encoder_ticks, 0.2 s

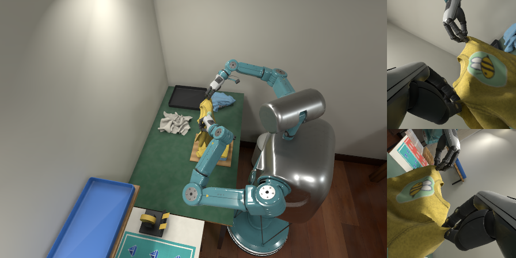R joints 68 69 -48 95 124 -60 -70, 528 -286 301, 39 29 -88, 13 92 36, 0, tips 13 48 121, 23 55 126, 4 49 123. L joints 73 16 -63 126 26 -87 33, 463 -48 300, 48 -6 -87, -57 73 -37, 0, tips 16 -42 122, 20 -56 125, 4 -52 123. Torso joints 299. Base. Camera 164 594 1195, 30 -54 -78, -90 -43 -5
2823,2829,1504,3129,3454,1367,1251,0,13,48,121,23,55,126,4,49,123,2881,2227,1327,3481,2339,1059,2429,0,16,-42,122,20,-56,125,4,-52,123,299,0,0,2048

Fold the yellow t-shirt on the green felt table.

2854,2827,1526,3148,3441,1375,1290,0,19,73,107,19,29,113,5,42,119,2928,2220,1355,3490,2362,1016,2416,0,20,-71,107,20,-33,114,5,-45,119,299,0,0,2048
